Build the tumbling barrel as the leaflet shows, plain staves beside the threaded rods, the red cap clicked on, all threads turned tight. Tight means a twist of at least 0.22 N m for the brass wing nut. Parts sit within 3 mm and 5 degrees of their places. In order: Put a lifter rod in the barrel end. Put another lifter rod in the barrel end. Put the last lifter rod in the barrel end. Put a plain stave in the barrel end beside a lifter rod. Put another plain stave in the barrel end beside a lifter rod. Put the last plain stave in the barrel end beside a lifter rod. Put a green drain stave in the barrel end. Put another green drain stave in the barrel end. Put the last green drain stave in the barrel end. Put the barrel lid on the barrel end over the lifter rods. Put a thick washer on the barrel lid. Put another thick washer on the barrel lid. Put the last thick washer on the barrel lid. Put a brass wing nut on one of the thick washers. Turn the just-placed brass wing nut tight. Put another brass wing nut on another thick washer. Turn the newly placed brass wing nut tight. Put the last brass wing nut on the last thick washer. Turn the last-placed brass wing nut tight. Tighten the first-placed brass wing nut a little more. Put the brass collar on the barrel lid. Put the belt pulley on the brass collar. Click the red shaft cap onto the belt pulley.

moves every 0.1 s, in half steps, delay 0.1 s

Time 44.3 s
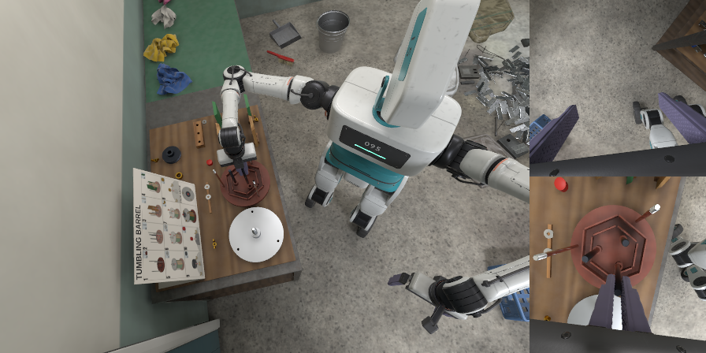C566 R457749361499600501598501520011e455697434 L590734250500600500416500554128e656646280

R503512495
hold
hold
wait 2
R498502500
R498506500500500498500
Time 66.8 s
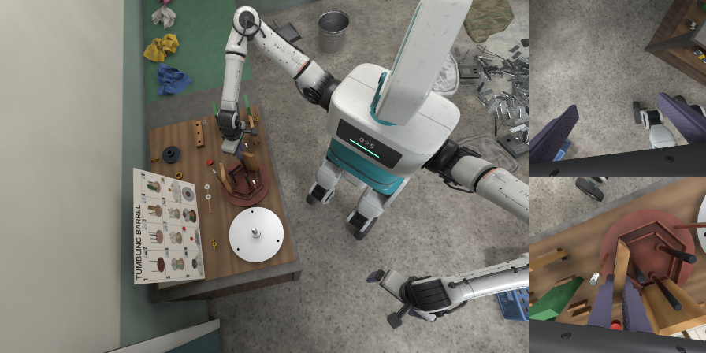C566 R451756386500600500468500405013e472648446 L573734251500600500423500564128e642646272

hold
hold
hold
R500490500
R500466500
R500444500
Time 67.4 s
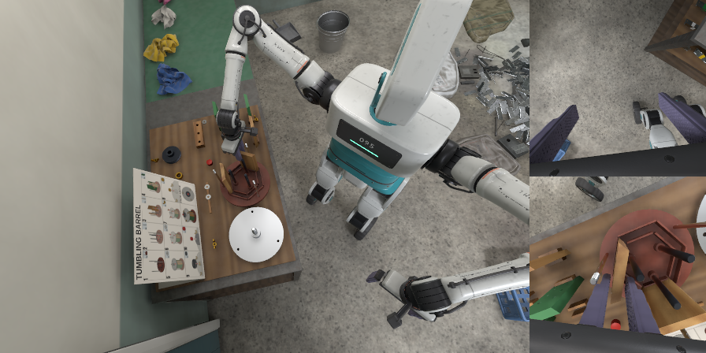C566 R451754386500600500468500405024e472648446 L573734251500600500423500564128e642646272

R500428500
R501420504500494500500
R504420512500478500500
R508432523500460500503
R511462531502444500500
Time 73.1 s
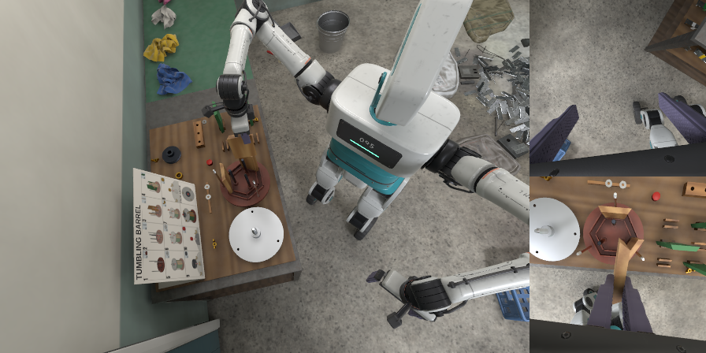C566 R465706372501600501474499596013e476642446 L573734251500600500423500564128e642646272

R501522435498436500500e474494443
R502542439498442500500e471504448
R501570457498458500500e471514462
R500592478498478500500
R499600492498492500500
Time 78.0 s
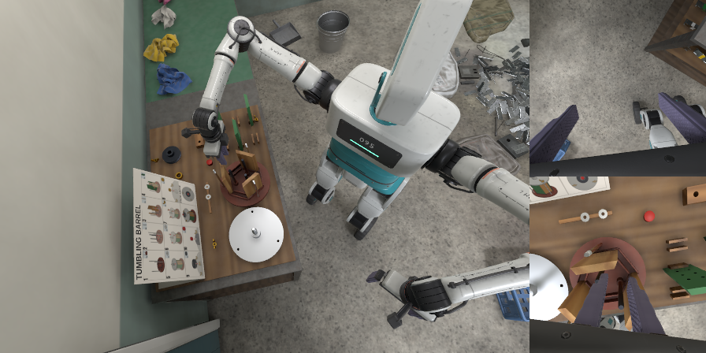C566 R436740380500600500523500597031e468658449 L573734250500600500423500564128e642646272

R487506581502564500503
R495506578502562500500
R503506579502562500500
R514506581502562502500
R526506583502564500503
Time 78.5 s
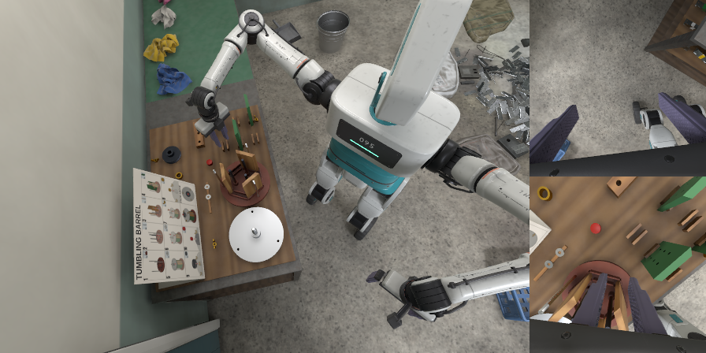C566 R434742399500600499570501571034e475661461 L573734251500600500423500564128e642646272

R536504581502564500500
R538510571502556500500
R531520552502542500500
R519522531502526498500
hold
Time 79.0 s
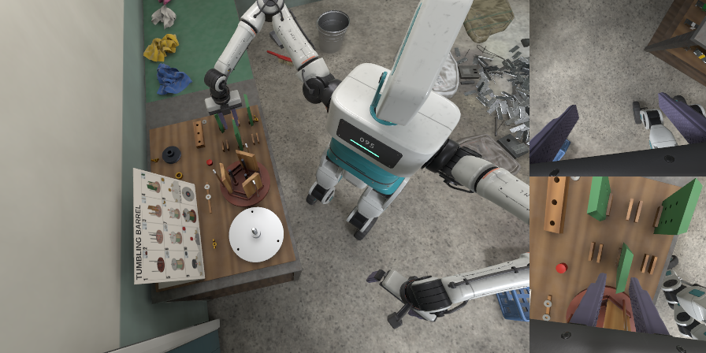C566 R443745419500600500597500522037e492648468 L573734251500600500423500564128e642646272

R500502502500502500500
hold
hold
R502518502
R505536503
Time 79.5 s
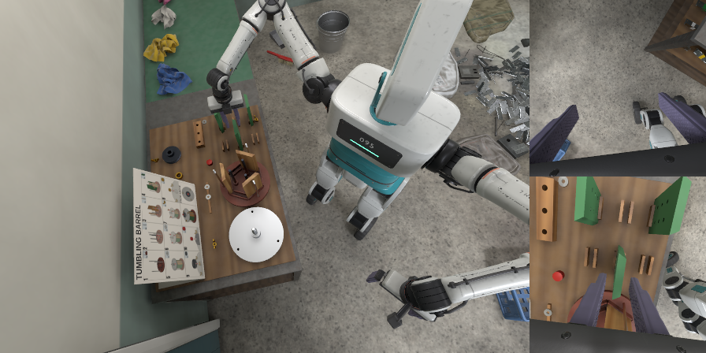C566 R443746420500600500598500520037e493648468 L573734251500600500423500564128e642645272

R504546501
R502548500
R500540500
R500528500502500500463
R500514500
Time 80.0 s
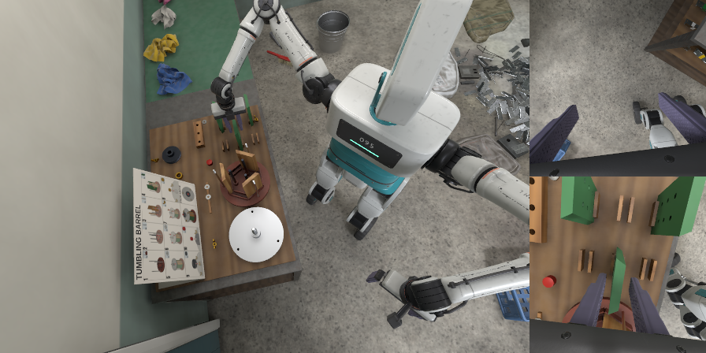C566 R444758421500600500598500520037e487651467 L573734251500600500423500564128e642645272

hold
hold
hold
hold
hold
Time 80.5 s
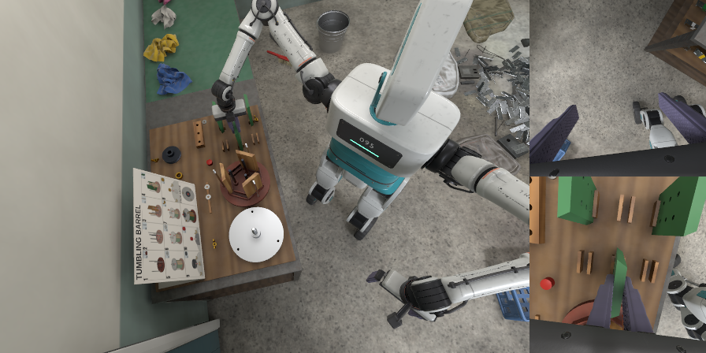C566 R444759421500600501598500520013e487652466 L573734251500600500423500564128e642646272

hold
R500496500
R500474500
R499448496500502500500
R497430482500514500500
R492422467498528500500
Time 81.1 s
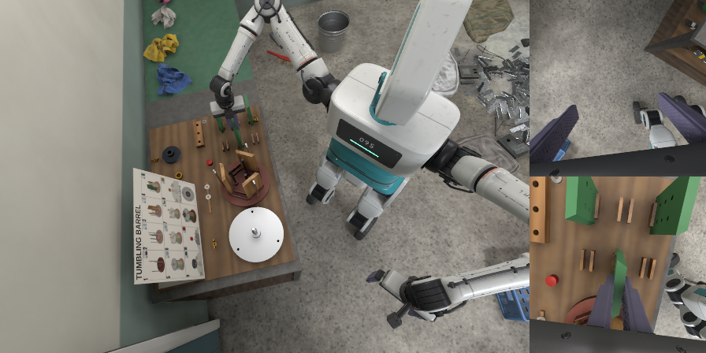C566 R444750419500600501599500516013e490649467 L573734251500600500423500564128e642645272

R488420451500542500500e498474478
R486424440500552500500e486472466
R484446428500560500500e470478456
R481474422498566500500e462480445
R480500420498568500500e459482436
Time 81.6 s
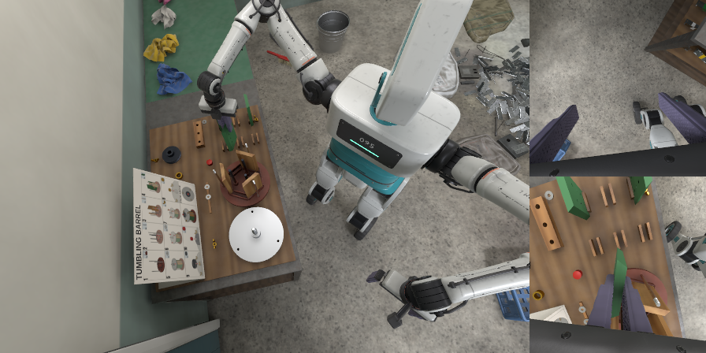C566 R440733404501600501596500472013e487643460 L573734251500600500423500564128e642646272

R481516422498568502500
R486530431498558502500
R492540442498544502500
R501544459498526502500
R508542474498512500500
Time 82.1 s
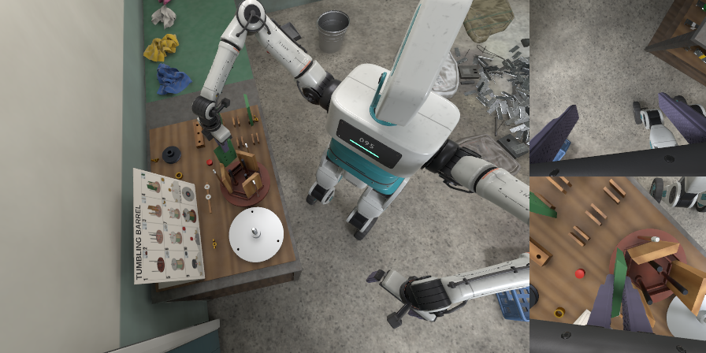C566 R437742385500600501568501427013e475640439 L573734250500600500423500564128e642646272

R511540484498504500500
R510538488
R505524493
hold
hold
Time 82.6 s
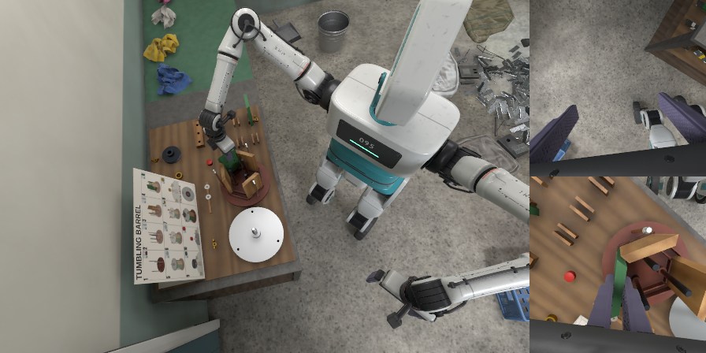C566 R439750382500600501567500425013e472641435 L573734250500600500423500564128e642646272

hold
R502502500
R504504497
R505506495
R503508495
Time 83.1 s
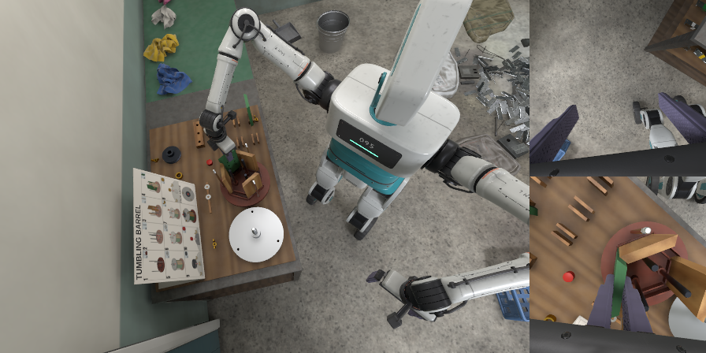C566 R439750382500600501567500425013e472641435 L573734251500600500423500564128e642646272

R502510498
R500510500
R500512500
R500512500
R500510500
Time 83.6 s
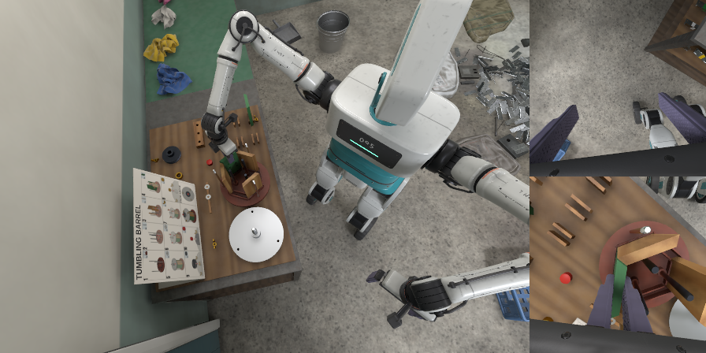C566 R440753381500600501567500425013e471642434 L573734251500600500423500564128e642646272

R500510500
R500510500
R500510500
hold
hold
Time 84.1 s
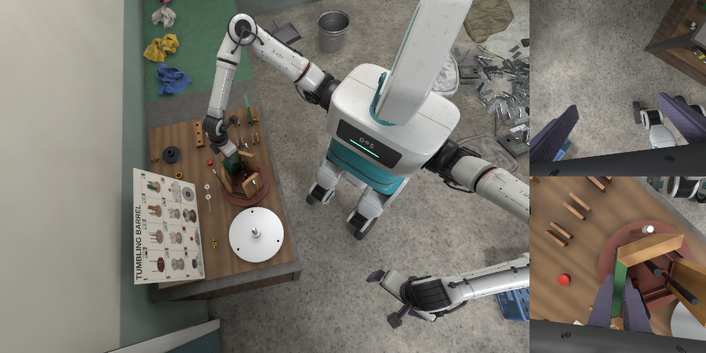C566 R440756381500600501567500425013e469643433 L573734251500600500423500564128e642646272

hold
R500500500
hold
hold
hold
R500500500500500500511
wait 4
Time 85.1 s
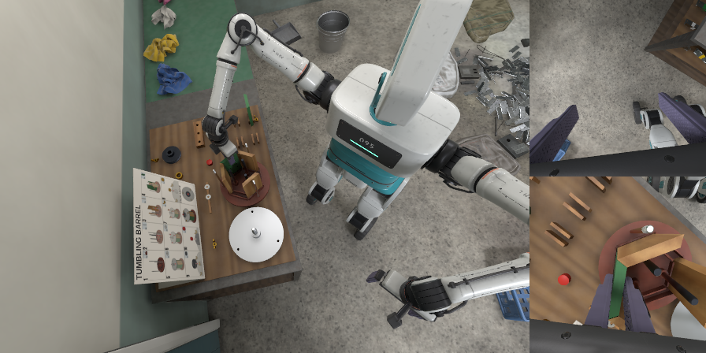C566 R440756381500600501567500425024e470643433 L573734251500600500423500564128e642646272

hold
R500492500
R500470500
R500450502
R498436502
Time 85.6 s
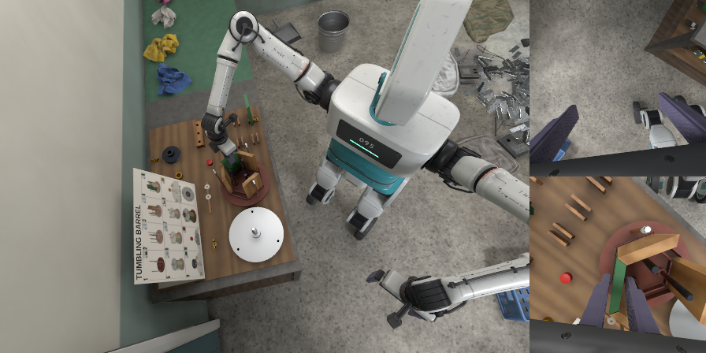C566 R440751381500600501567500425024e471642434 L573734251500600500423500564128e642646272

R494438515500492500503
R484458549500476498500
R473480582500464498504
R469494594500458500500
R469500594500456500500
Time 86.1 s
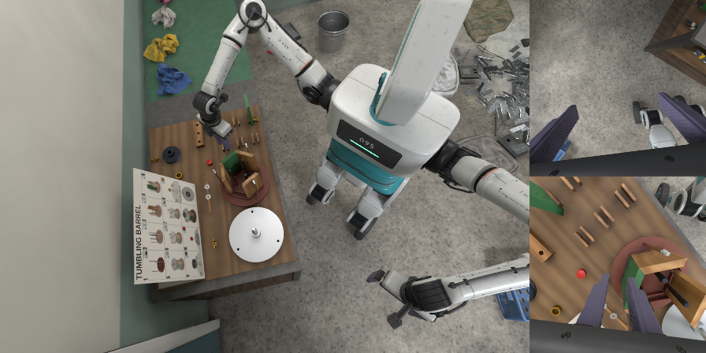C566 R436740394500600499580499440028e477642447 L573734251500600500423500564128e642646272

R469504594502456500500e524520549
R467508595502458500505e523514539
R468508597502458502500
R470508596502458502500
R469508594502456500500
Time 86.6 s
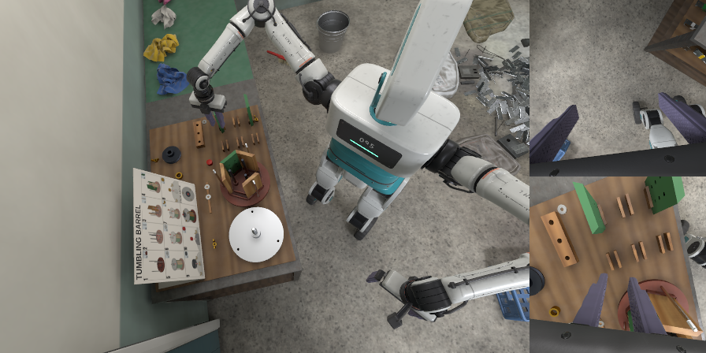C566 R427741420500600499597500477033e484648461 L573734251500600500423500564128e642646272

R469510592502456500504
R469512594500458500500
R472514586500462502500
R480520562502472502500
R488522537502482502500
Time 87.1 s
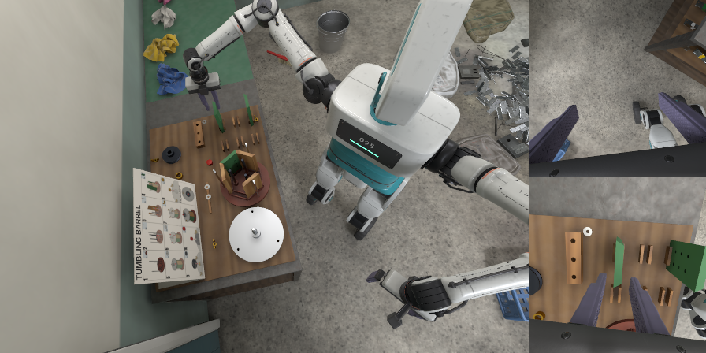C566 R419745445500600499599500517037e487655468 L573734251500600500423500564128e642646272

R494514515
R499504504502498500500
hold
hold
R502516498
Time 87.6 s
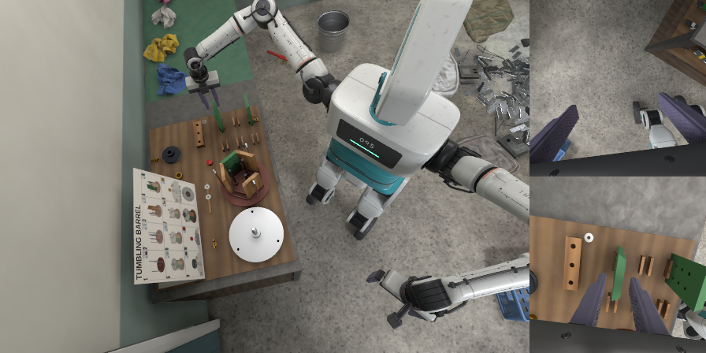C566 R419747447501600500598500520037e487656469 L573734251500600500423500564128e642646272

R504534499500500502500
R504544499
R502544500
R502536500
R500526500
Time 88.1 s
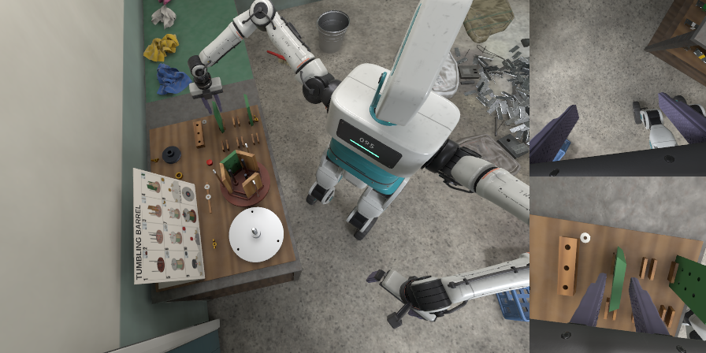C566 R419757447500600500598500520037e485658469 L573734251500600500423500564128e642646272

R500514500
hold
hold
R500500500500500500463
hold
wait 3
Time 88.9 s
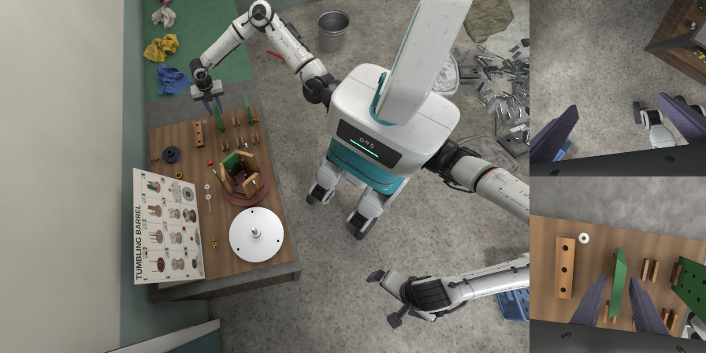C566 R419759447500600500598500520031e484660468 L573734251500600500423500564128e642646272

hold
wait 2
R500496500
R500474500
R502448498500498500500
R505430483500494500500
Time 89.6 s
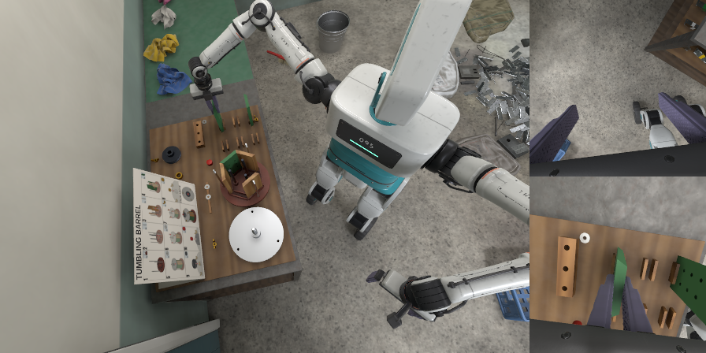C566 R419754447500600500598500521013e486657469 L573734251500600500423500564128e642646272

R507420468500490500500
R509414458500488500500
R512410451500486500500
R514406449500484500500
R513406447500484498500
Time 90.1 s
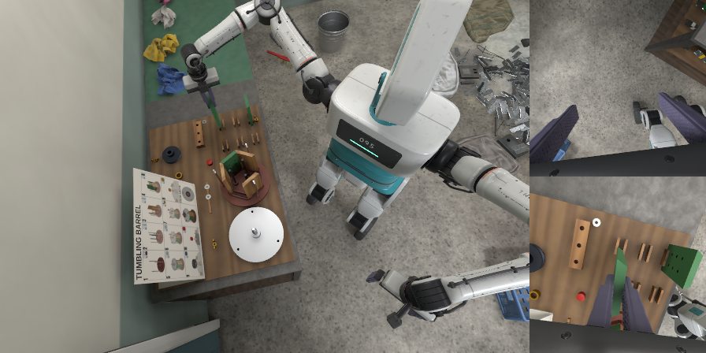C566 R422730435499600500595500533013e489650467 L573734251500600500423500564128e642646272

R513408447500486498500
R513410447500486500500
R513410445498484500500
R514414439498482500500
R518428426500478500500e489468461
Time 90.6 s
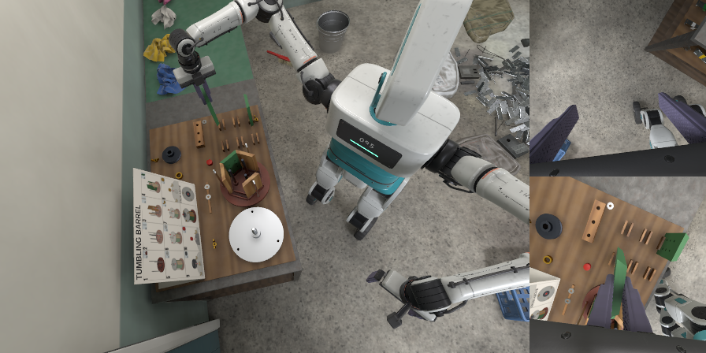C566 R425707422500600500589500545013e489645463 L573734251500600500423500564128e642646272

R520446413500474500500e488466455
R523468405498472500500
R524486399498470500500
R525496396498468498500
R525498394498470498500
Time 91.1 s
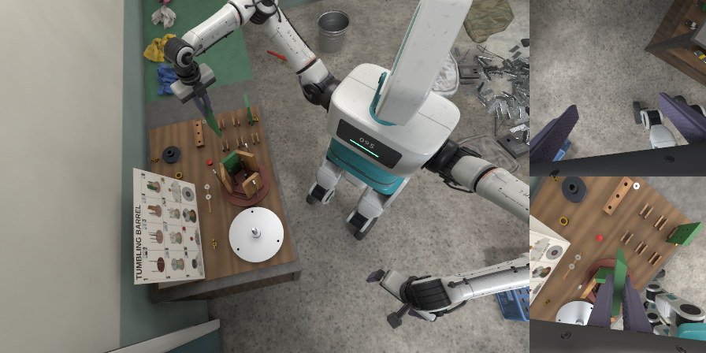C566 R432697394500600501572499569013e483636448 L573734251500600500423500564128e642646272

R525500394498470500500
R525500394498468500500e476492439
R525500396498468500500e468504441
R523502397498470500500e467508437
R523510397498470500500e464514433
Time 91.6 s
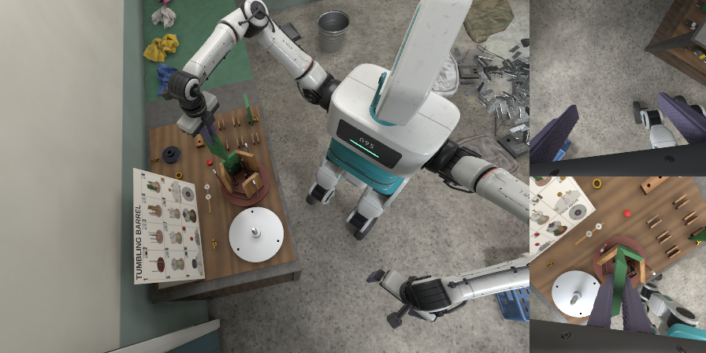C566 R439697368500600501551499586013e478634433 L573734251500600500423500564128e642646272

R524520401498472500500e463524435
R517548420498476500500e467528451
R511578443498484500500e466536469
R503596471498492500500e468540489
R499604492
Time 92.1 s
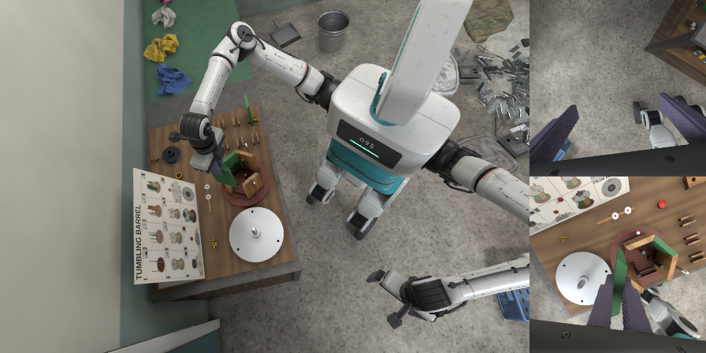C566 R444712346500600501532499595013e467642417 L573734250500600500423500564128e642646272

R498608500
R498604502498500500500
R501590504
R504572510
R504558513
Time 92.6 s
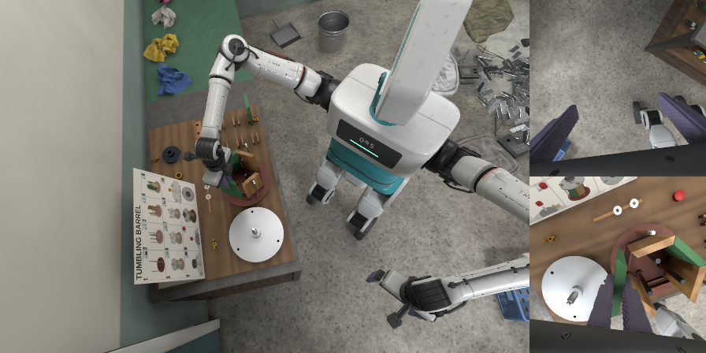C566 R444739347500600500531500595013e462650417 L573734251500600500423500564128e642646272

R505548515
R505542517
R505536515
R504522510
hold
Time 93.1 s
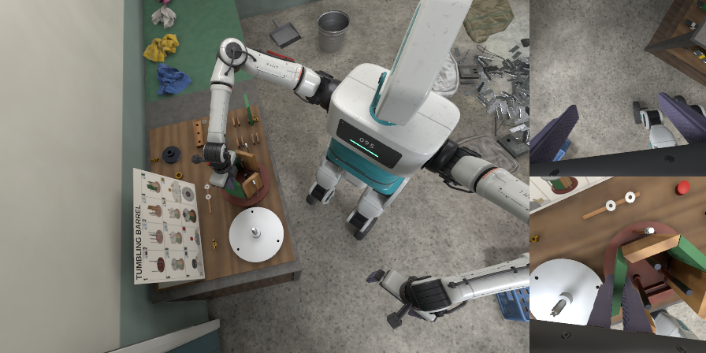C566 R445749351500600500531500595013e460653419 L573734251500600500423500564128e642646272

hold
hold
R500500502
R503504506
R506506509500500498500
R503506508
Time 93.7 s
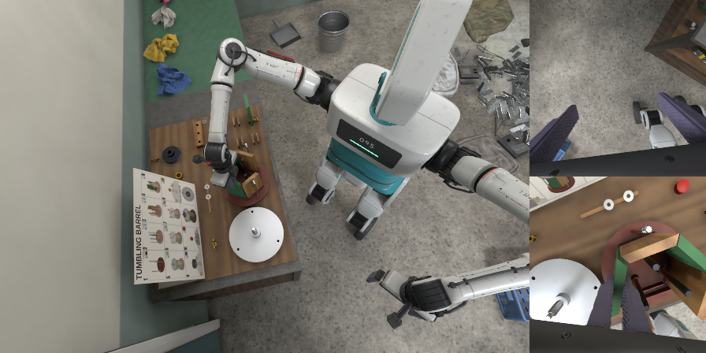C566 R446750352500600500531500595013e460654420 L573734251500600500423500564128e642646272

R500508502
R500510500
R500512500
R500510502
R500510502
